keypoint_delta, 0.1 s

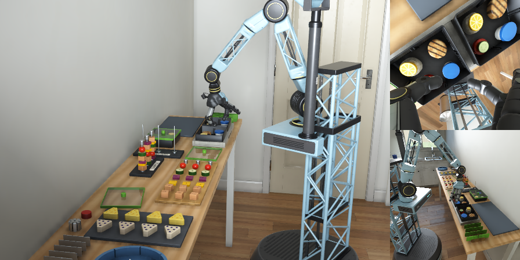R 136 707 2672, 15 98 16, 70 -22 67, 52, tips 0 -39 161, 30 125 157, 0 37 164, -30 125 157. Base. Camera 1688, 0 27 96, 100 0 0

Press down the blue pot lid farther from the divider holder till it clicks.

R499491500501501500501500500t500500499i500500500m500500500r500500500 B500500500
